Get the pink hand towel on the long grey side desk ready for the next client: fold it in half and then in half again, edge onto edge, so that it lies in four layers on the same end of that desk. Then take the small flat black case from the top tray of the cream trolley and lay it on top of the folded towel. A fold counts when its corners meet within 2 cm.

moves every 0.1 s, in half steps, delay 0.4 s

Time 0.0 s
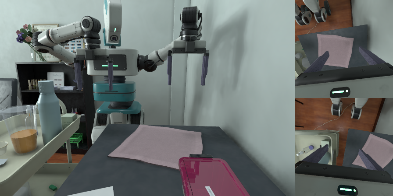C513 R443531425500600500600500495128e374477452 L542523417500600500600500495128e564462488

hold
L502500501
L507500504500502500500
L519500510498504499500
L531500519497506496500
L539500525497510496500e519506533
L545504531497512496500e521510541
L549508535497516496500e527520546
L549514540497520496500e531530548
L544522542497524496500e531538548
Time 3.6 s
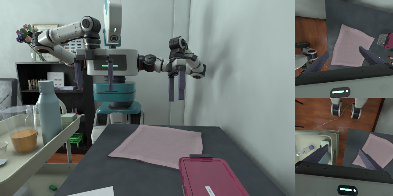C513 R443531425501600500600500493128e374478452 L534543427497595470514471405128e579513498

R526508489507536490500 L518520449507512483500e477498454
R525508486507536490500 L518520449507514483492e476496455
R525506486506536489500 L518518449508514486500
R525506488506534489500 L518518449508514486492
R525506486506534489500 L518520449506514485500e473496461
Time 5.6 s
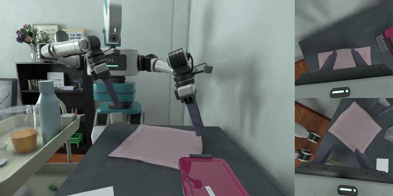C513 R471546411539592498519490402095e380491449 L549561382532594489468500405060e552513459

R528534486507532490500
R525530488506528492496
R519522490503520495500
R510516494500514496500
R505508496
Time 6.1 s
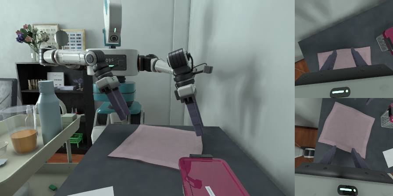C513 R481558406546588488482497402064e383496448 L549561382532594489468500405060e552513459

hold
hold
hold
R505512496 L500518500
R509528491502500501500 L498538499
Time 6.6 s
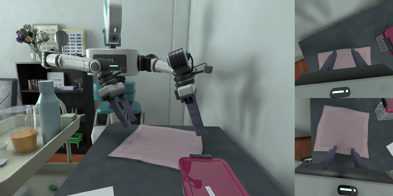C513 R484563404548586484468500405060e385498448 L549561382532594489468500405060e552513459

R513546489 L499556497
R514554487 L499564497
R509548491 L500556500
R504536497 L500540500
R501518498 L498518499
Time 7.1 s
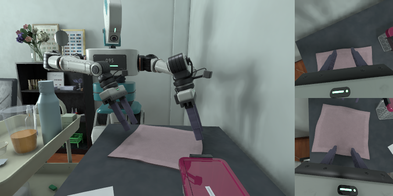C513 R486568403547587485468501405060e388501448 L549568382532594489468500405060e552516459

L499506502501502498500
hold
L500500500500500500500
R500500500
R500504500 L500502500
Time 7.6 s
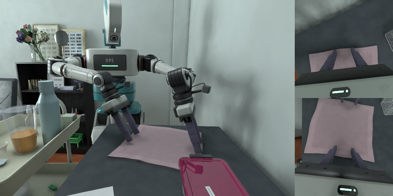C513 R487576401547587485468500405060e390506448 L549577382533594489468500405060e552520460

R500508500 L500504500
R500508500 L500508500
R500508500 L500508500
R499510502 L500508500
R499510502 L500508500
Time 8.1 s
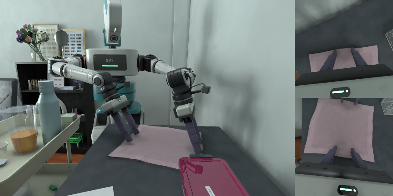C513 R487577401547587484468500405060e391507448 L549577382533594489468500405060e552520460

R500510500
L500508500
R499510502
R499512502501500503490 L500508500500500500490
R500512500501500503490 L500510500500500500490
R500510500502500501490 L500510500502500501490
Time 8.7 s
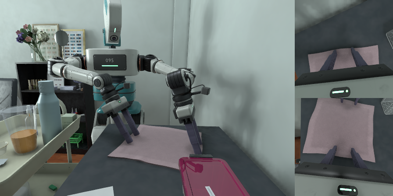C513 R487578401548586484468500405060e390507448 L549578382533594489468500405060e552521460

R497510501502500501497 L500508500502500501497
hold
L501510503
R499512502499500502490 L501510503502500501490
hold
R498510499502500501497 L502510501503500499497
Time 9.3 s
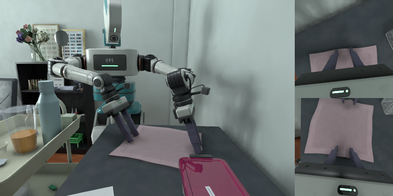C513 R487578401548586484468500405047e391507448 L549578382533594488468499405047e552521460

hold
R498512499501500503490 L502510501502500501490
R498512499501500503500
R499512502501500503497 L502512501503500499497
hold
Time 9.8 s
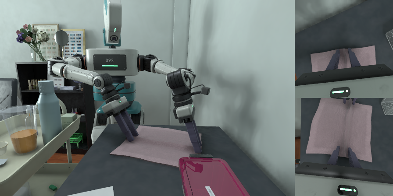C513 R487578402548586484468500405035e390507448 L549578382533594488468499405035e552521460

R499512502502500501490 L501510503502500501490
hold
R498512499501500503497 L503510504503500499497
R498512499501500503500
R497510501502500501494 L504512502503500499494
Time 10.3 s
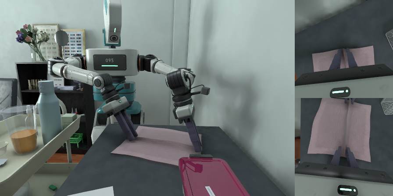C513 R487578402548586484468500405014e390507448 L548578382533594489468500405014e551521460

R497512501502500501494 L502512501502500501494
R499512502
L503510504
hold
R499512502501500503490 L502510501503500499490
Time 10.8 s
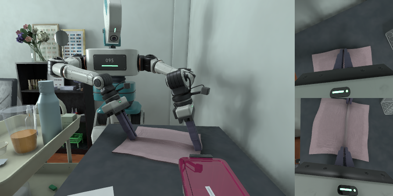C513 R487578401548586484468500405005e390507448 L548578382533594489468500405005e551521460

hold
hold
L501512503500500500500
hold
hold
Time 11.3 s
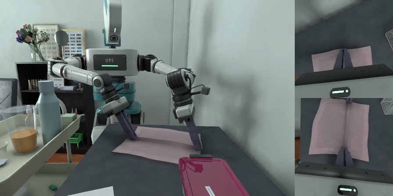C513 R487578401548586484468500405004e390507448 L548578382532594489468500405005e551521460

L504510502
R499514502
L501512503
hold
hold
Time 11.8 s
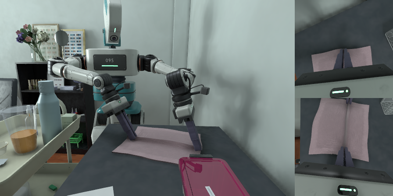C513 R487578401548586484468500405004e390507448 L548578382533594488468499405004e552521460

R499498502 L502496501
R497480501 L502478501
R499454497 L501452498
R497432496 L500430496
R497420496 L498420495
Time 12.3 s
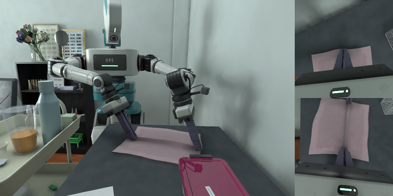C513 R487578401548586484468500405004e390507448 L548578382533594488468499405004e551521460

R498416495 L498416495
R498412495 L498414495
R498414495 L498416495502500501500
R497422496 L498422495
R499434497 L500432496
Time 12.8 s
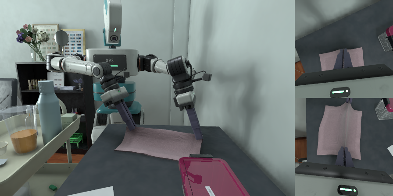C513 R487564401547587484468500405004e390500448 L548564381532594489468500405004e551515458

R499452497 L499452497
R499470497 L499470497
R499484497 L501484498
hold
hold
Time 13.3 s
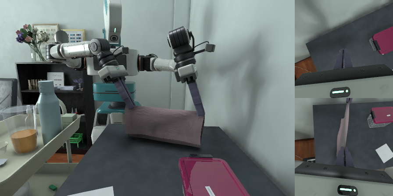C513 R486542399547587484468500405004e391490449 L548543380532594490468501405004e547505454

hold
hold
hold
hold
hold
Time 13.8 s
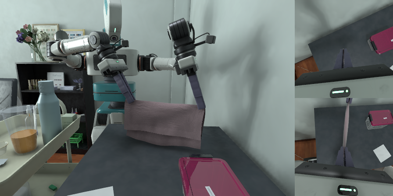C513 R486538399547587484468500405004e391488449 L548538380532594490468501405004e546502454

hold
hold
hold
hold
hold
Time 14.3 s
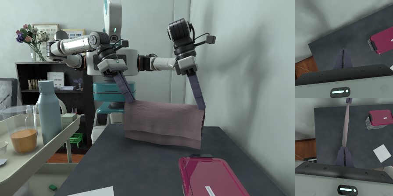C513 R486538399547587484468500405004e391488449 L548538380532594490468501405004e546502454

hold
R502518505 L503518504
R503536511 L504536509498498499500
R507550517 L507552517
R509556525 L506558526
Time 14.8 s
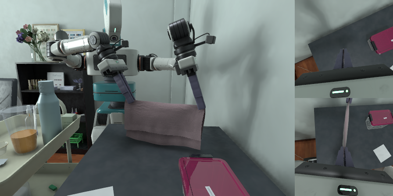C513 R486538399547587484468500405004e391488449 L548538380532594490468501405004e546503454

R512558536 L511558535
R515554544 L514556542500500500500e544526542
R516552547 L516552547
R515548549 L516548550
R516548551 L516548550
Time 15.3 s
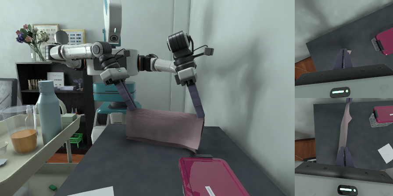C513 R488548403547587484468500405004e390492449 L549548383533594489468500405004e551509458

R516548551 L517548552
R518548551 L518548551
R517544548 L516546547
R513536539 L511536538
R508526527 L508524527
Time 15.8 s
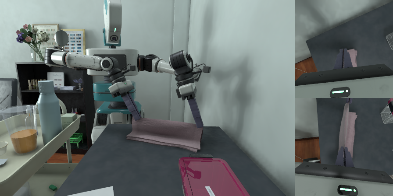C513 R492562416547587484468500405004e389496448 L553563396533594489468500405004e563516470

R504514514e502498501 L504512514
hold
hold
hold
L500500500
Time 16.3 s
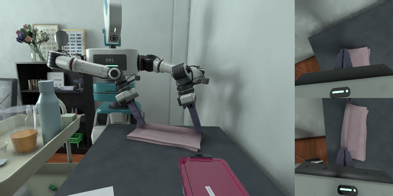C513 R496573427547587484468500405004e392499448 L557573408533594489468500405004e570518481

R499498497 L501498498
R497490489 L498490490
R492478477 L493478478
R487464466 L488466464
R485454456 L486454454
R483448448 L484448450
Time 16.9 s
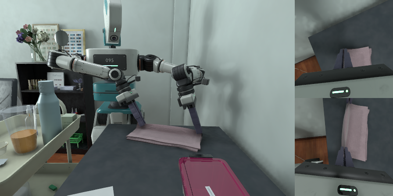C513 R496573427547587484468500405004e392498448 L557573408533594489468500405004e570518481

R482446445 L483446448498500499500
R482444445 L482444445
R482446445 L482446445
R483452448 L484452446
R485460451 L484460450
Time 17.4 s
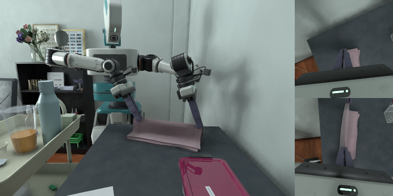C513 R492562416547587484468500405004e389495448 L553562397532594490468500405004e564516471

R487472461 L487472461
R491484475 L492484473
R496494486 L496494486
L500498496
hold
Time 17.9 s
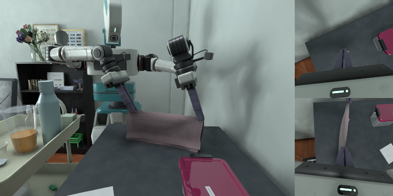C513 R487548401547587485468501405004e390492449 L548549382533594490468501405004e550509456

L500500500499500502500
hold
hold
hold
hold
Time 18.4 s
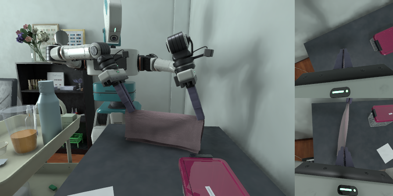C513 R486548399547587484468500405004e390492449 L548548380532594489468500405004e548508455

hold
hold
hold
hold
hold
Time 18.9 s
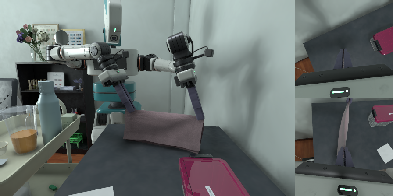C513 R486548399547587484468500405004e390492449 L548548380532594489468500405004e548508455

hold
hold
hold
hold
hold
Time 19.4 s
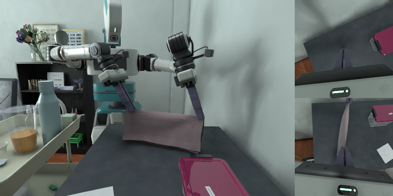C513 R486548399547587484468500405004e390492449 L548548380532594489468500405004e548508455

hold
hold
hold
hold
hold
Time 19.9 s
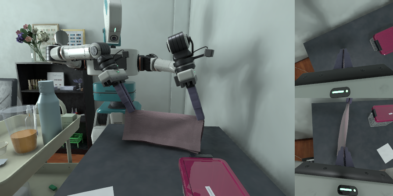C513 R486548399547587484468500405004e390492449 L548548380532594489468500405004e548508455

hold
hold
hold
hold
hold
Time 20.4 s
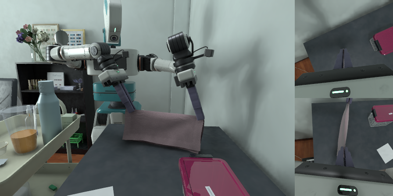C513 R486548399547587484468500405004e390492449 L548548380532594489468500405004e548508455

hold
hold
hold
hold
hold
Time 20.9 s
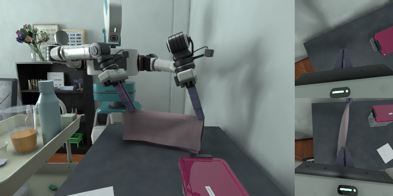C513 R486548399547587484468500405004e390492449 L548548380532594489468500405004e548508455

R502514508 L503514506
R507528517498498499500 L507530517
R512538529 L511540531
R512542541500500500500 L512542541
R514546546 L514544546
R515546549 L516546547
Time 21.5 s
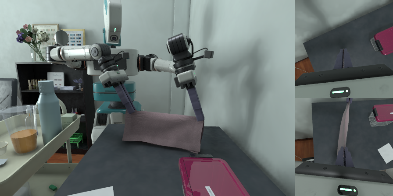C513 R487551401547587484468500405004e390493448 L549551382532594489468500405004e551510457

R516546547 L516546547
R516546547 L515546549
R516546547 L516546547
R515542544 L515542544e532502542
R512532536e506504501 L512534533
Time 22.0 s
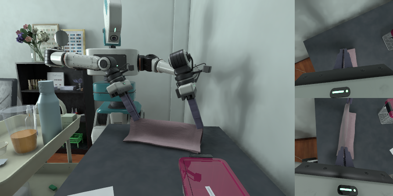C513 R491562412547587484468500405004e388496448 L552562392533594488468499405004e559516466

R507522524e506498501 L508522523
R504512514 L504512514
hold
R500500500
hold
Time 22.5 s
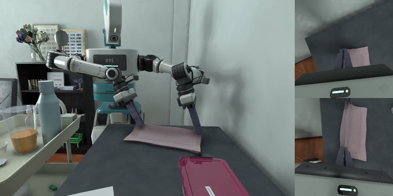C513 R495572423547586484468500405004e390499448 L556573403532594488468499405004e568518477

hold
R503500506 L501500498
R506500510 L503500499
R509500514 L504500500
R509500514 L504500500
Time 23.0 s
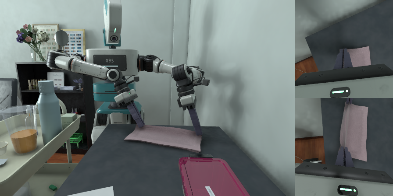C513 R495573424547587484468500405004e391498448 L556574405532594489468500405004e569518479

R507500513 L504500500
R506500510
R505500507
hold
hold
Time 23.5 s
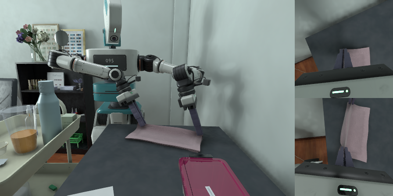C513 R497573427547587484468500405004e393498448 L557574405532594489468500405004e569518479

hold
R495488488 L497490489
R489478474 L492478477
R482464457 L487464466
R479456446 L483454455
R476448439 L480448448
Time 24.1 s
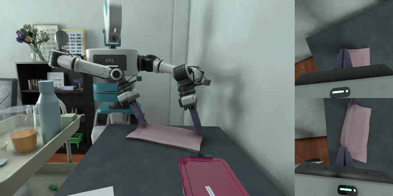C513 R497573428547587484468500405004e393498448 L557574404532594489468500405004e569518478

R475448437 L480446448
R477446438 L482446449
R479444441 L482444449498502499500
R479442446500502500500 L483442452
R482440449 L484440453
